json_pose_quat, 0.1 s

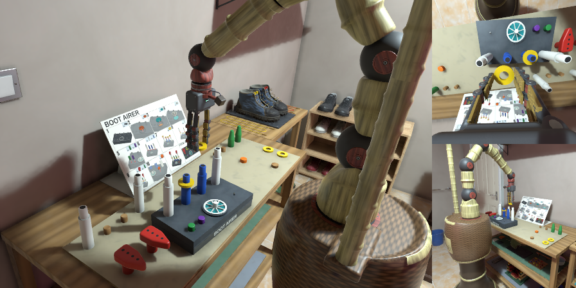R 521 47 250, 0 0 -100, 3 100 0, 50. Camera -85 816 741, 51 -73 -45, -80 -60 6
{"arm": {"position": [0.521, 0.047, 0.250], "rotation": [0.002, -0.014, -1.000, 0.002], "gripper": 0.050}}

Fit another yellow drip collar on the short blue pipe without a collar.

{"arm": {"position": [0.499, 0.059, 0.222], "rotation": [0.005, -0.015, -1.000, -0.003], "gripper": 0.040}}
